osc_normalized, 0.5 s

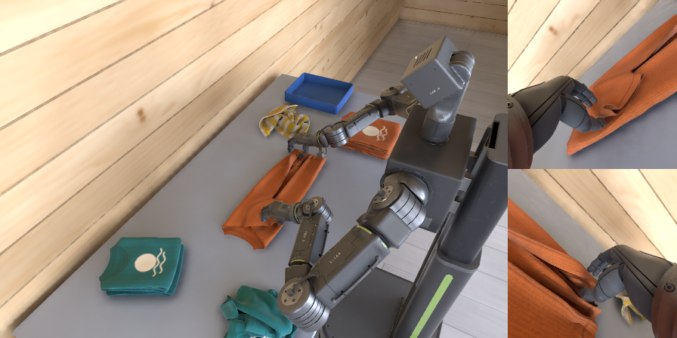R 510 -179 24, 36 0 -93, 93 -1 36, 33, tips 13 15 105, 18 61 106, 4 61 105, -10 61 102, -23 62 91. L 423 169 36, 35 0 -94, -94 1 -35, 30, tips 13 -18 105, 18 -60 105, 3 -60 105, -10 -61 102, -23 -63 91. Base. Camera 53 843 981, 40 -61 -68, -86 -50 -5

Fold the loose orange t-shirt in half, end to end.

[-0.075, 0.002, 0.008, 0.000, 0.193, -0.007, 0.36, 0.002, 0.044, -0.006, 0.000, -0.028, -0.003, 0.002, -0.012, 0.001, 0.000, -0.035, 0.000, 0.003, -0.031, -0.003, -0.065, 0.006, 0.028, -0.001, 0.165, -0.006, 0.26, 0.000, 0.000, 0.000, 0.000, 0.000, 0.000, 0.000, 0.000, 0.000, 0.000, 0.000, 0.000, 0.000, 0.000, 0.000, 0.000, 0.000, 0.000]
